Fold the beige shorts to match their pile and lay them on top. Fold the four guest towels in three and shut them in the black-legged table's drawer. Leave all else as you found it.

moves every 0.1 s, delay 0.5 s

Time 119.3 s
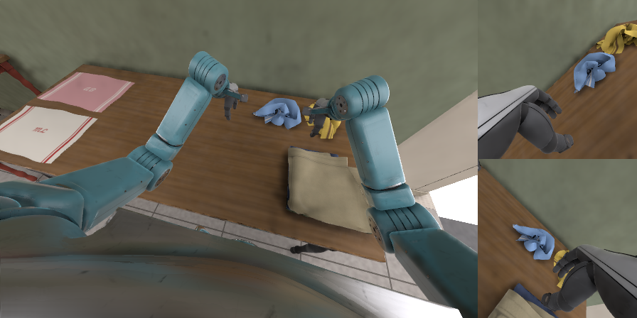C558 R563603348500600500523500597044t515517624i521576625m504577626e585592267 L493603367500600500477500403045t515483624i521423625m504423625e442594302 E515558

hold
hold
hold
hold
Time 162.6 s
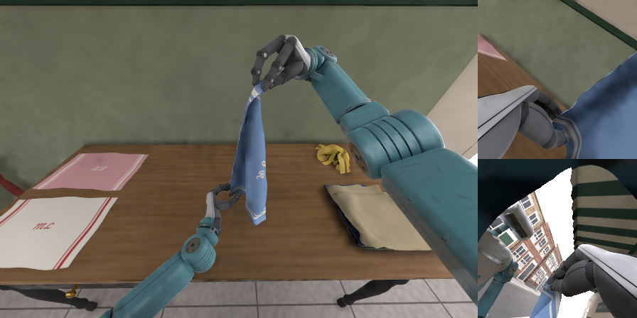C540 R512524336434550443462413467000t510543624i521545624m502554624e562540308 L495615344575514564565500424024t515474624i521435625m504435625e424616245 E500540

Lt500496500i500506500m500505500
Lt500496500i500506500m500505500
Lt500495500i500505500m500505500
Lt500495500m500504500
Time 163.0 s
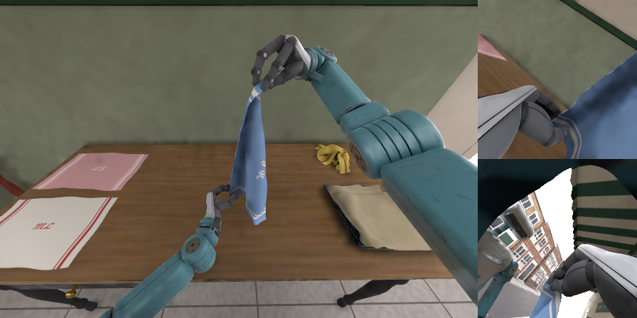C540 R512524336434550443462413467000t510543624i521545624m502554624e562540308 L495615344575514564565500424013t515469624i521441626m504441625e424616245 E500540

Lt499495500i500503499m500504500
Lt499495500i500505498m500505500
Lt500493499
Lm500502499
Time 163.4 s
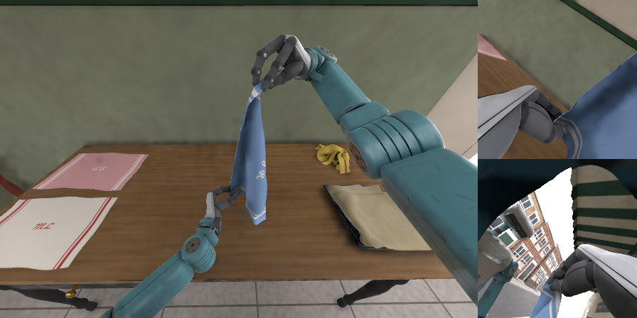C540 R512524336434550443462413467000t510543624i521545624m502554624e562540308 L495615344575514564565500424002t516464624i521448626m504447625e424616245 E500540

Lt502478492i498514495m501507496
Lt504465483i497523489m501512492
Lt506459477i496528485m501515491
hold
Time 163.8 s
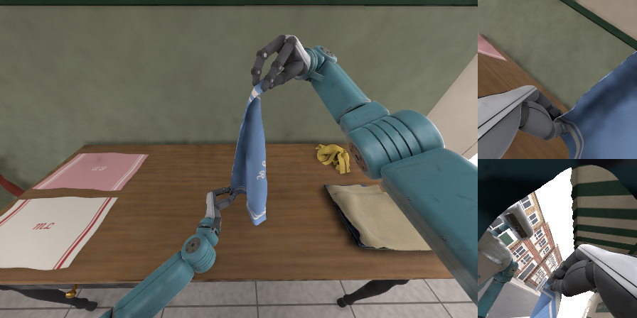C540 R512524336434550443462413467000t510543624i521545624m502554624e562540308 L495615344575514564565500424000t515463626i522449626m504450627e424616245 E500540

hold
hold
hold
hold
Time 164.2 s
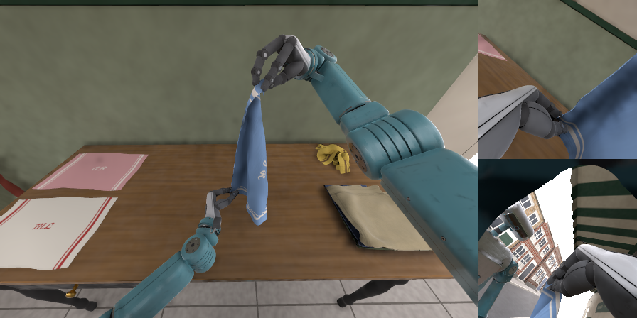C540 R512524336434550443462413467000t510543624i521545624m502554624e562540308 L495615344575514564565500424000t515462625i521450626m505452625e424616245 E500540

hold
hold
hold
hold
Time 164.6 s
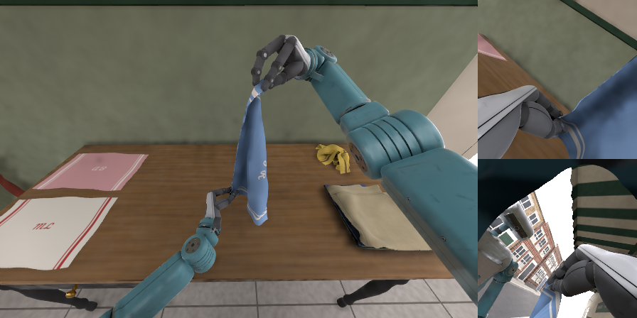C540 R512524336434550443462413467000t510543624i521545624m502554624e562540308 L495615344575514564565500424000t515462625i522450626m505452625e424616245 E500540

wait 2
R504502501500506500500 L495496501500500503500
R509504502500513500500e539532497 L490492502501499506500
R513506503500516500500 L488491503502499508500
R512507502500516500500 L488491503502499508500
R510506502500516500500 L487491503501499508500
R510506503500516499500e526526489 L487490503501499508500
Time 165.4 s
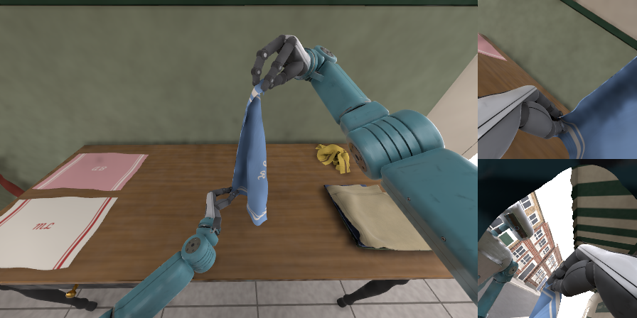C540 R512524336433550446461414468000t510544624i521545624m502554624e564543308 L495615344575515564565501424000t515462625i522450626m505452625e423616246 E500540

R511506503500516500500 L488490502502500508500
R510506503500516500500 L488491502502500508500
R510505502500516500500 L488490503502499507500
R510505502500516500500 L488491503501499507500
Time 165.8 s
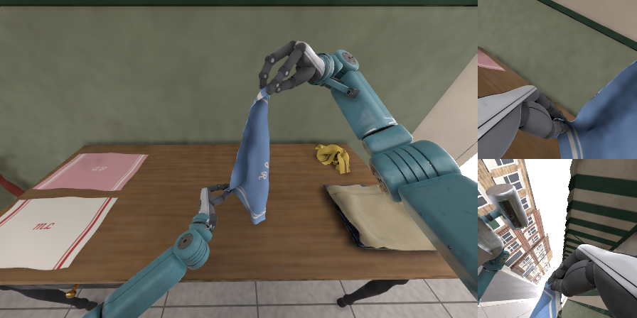C540 R517527338422551463454414478000t510544623i521546624m502554624e581555305 L489611345572522566565510425000t515462625i522450626m505452625e418614248 E500540

R510506502500516500500 L487490502501499508500
R509506503500516500500 L487491502502499508500
R509506503500515500500 L488491502502499508500
R510506502500515499500 L488491503502499508500
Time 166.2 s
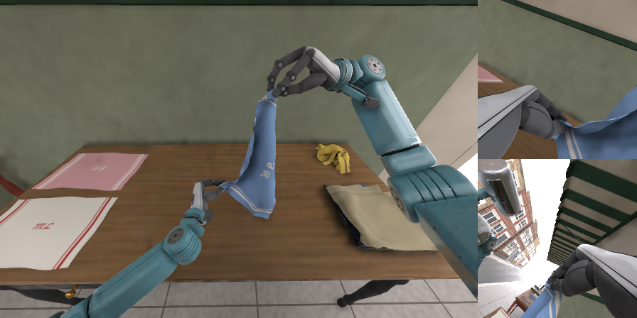C540 R521529340416552482450414489000t511545623i521547624m502554624e591564299 L484607346569529567564519426000t515462625i522450626m505453625e412611250 E500540

R510505502500516499500 L488490503502499508500
R509505503500516500500e523502479 L488491503501499508500
R509506503500516500500m503488494e522500480 L488490502501500507500
R509507503500516499500 L488490503502500508500
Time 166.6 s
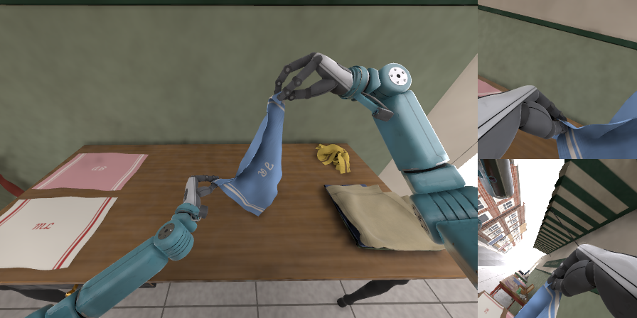C540 R524531342415552502448415501000t511545623i521547625m502554624e600569292 L479603347564535568562528427000t515462625i522450626m505453625e407608253 E500540

R508511504499515499500 L489488504502501510500
R507514505499515499500 L491484505503502513500
R507516506499515498500 L491482505504503514500
R507516506499515498500 L491482505504503514500
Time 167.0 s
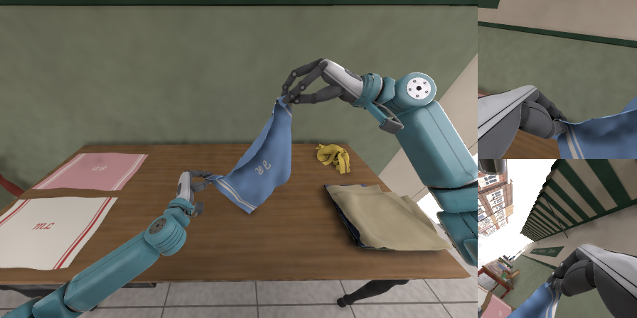C540 R528534344418553521449415513000t511545623i521547625m503555625e610571284 L473600348559541570559536428000t515462625i522450626m505453625e402604255 E500540

R507516507498515498500 L491482505503503514500
R507516507498515499500 L491482505503503514500
R507516506498514499500 L491482505504503514500
R506517505498514498500 L492482505504503514500
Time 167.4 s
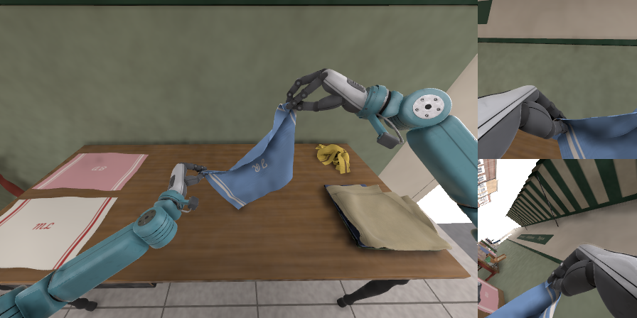C540 R532539347425555538452416525000t512546623i521548625m505555625e617570276 L469594350553548570550549429000t515461625i522450626m505453625e396598259 E500540

R506516506499514498500 L492482505503503515500
R506515507499514499500 L492482505503503514500e487475509
R506514507498513499500 L494485504503504512500e483462514
R506512506499512499500 L496487503503503510500e481447519
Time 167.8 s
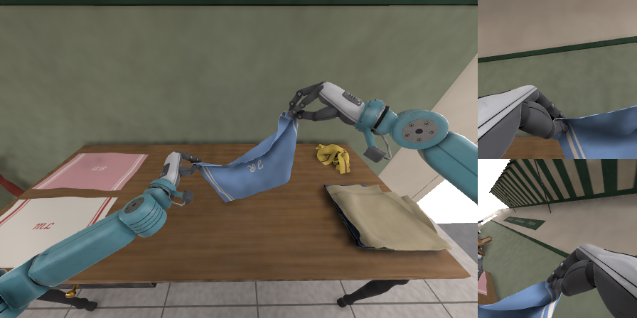C540 R535546350436557551457418537000t512546623i521548625m505555625e624565270 L465586352546554570536561429000t515461625i522450626m505453625e391590263 E500540

R505511505499511498500 L494488504502502510500e483438519
R504510505499510499500 L494488504502502509500e488437516
R504509504499509499500 L494490503502502508500e494440513
R504510504499509499500 L494490503501502508500e498442510
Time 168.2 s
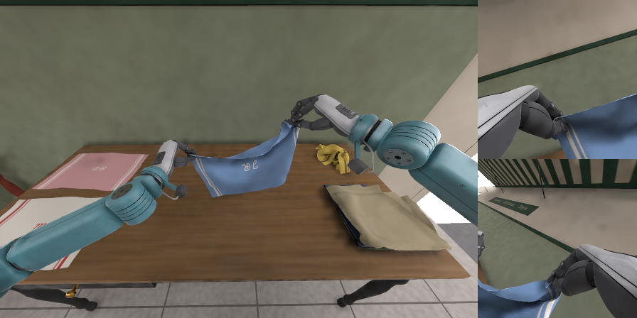C540 R538553353448560561463420547000t512546623i522548625m505556625e622572268 L462580354538559571519570431000t515461625i522450626m505453625e385579267 E500540

R504510505499510498500 L494489503501502510500e504440509
R504512505499511498500 L493488503502502511500e508438507
R505513506499512499500e487515502 L492485504503502512500e511441503
R505515507498513499500e485516502 L491484505503502513500e513446499
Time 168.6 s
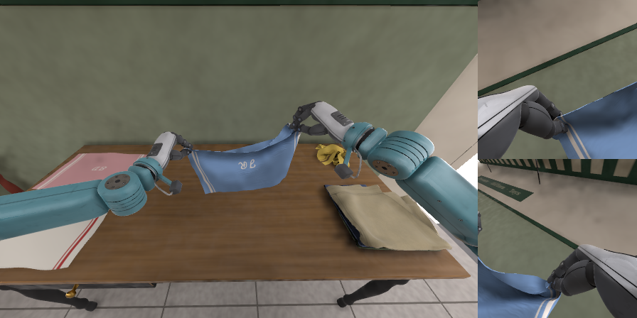C540 R540557355458561567469421553000t511546623i522548625m505556625e617580268 L459575356532561572508574433000t515461625i522450626m505453625e380554274 E500540

R505513507498513498500i496474485 L491484505502502513500e512456496
R504509504499509498500 L494490503501501509500e507474496
L496497501e501491497
Le500499499
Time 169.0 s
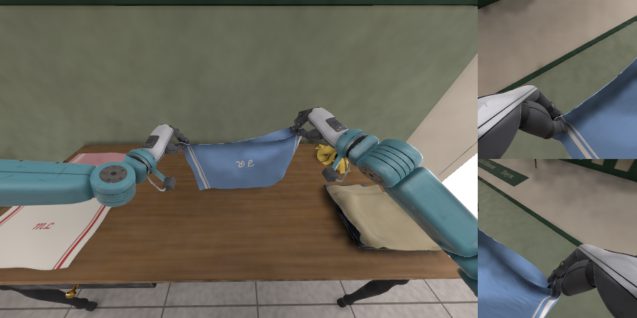C540 R542562357470563572476422558000t512546623i522549625m505556625e612587269 L456570357525563573495577436000t515461625i522450626m505453625e382529277 E500540

L498500500500500500500
hold
hold
hold
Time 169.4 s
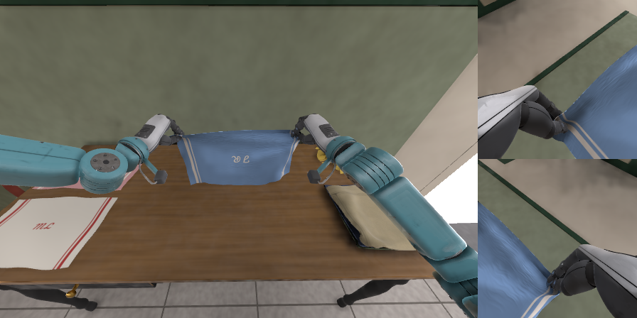C540 R544566359479564574483423562000t512547623i522549625m505556626e607591269 L454566358519564574484577438000t515461625i522449626m505453625e386518276 E500540

L499501501
hold
hold
hold
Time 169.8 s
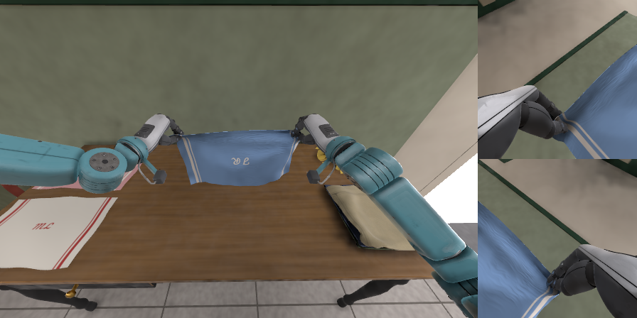C540 R544566359479564574483423562000t512547623i522549625m505556626e607591269 L454565358519564574484577438000t515461625i522449626m505453625e386517276 E500540

hold
hold
hold
hold
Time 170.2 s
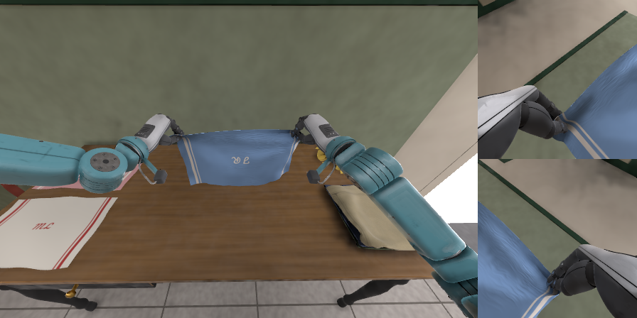C540 R544566359479564574483423562000t512547623i522549625m505556626e607591269 L454566358519564574484577438000t515461625i522449626m505453625e386517276 E500540

hold
hold
hold
hold
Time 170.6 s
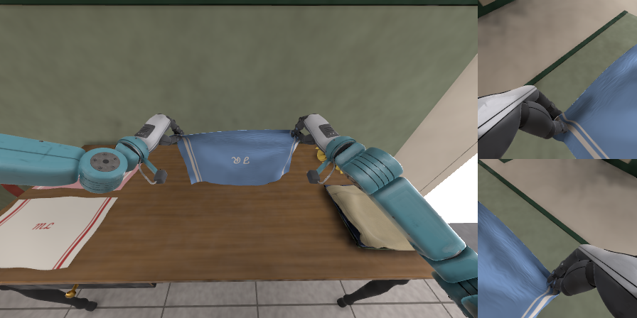C540 R544566359479564574483423562000t512547623i522549625m505556626e607591269 L454566358519564574484577438000t515461625i522449626m505453625e386517276 E500540

hold
hold
hold
hold
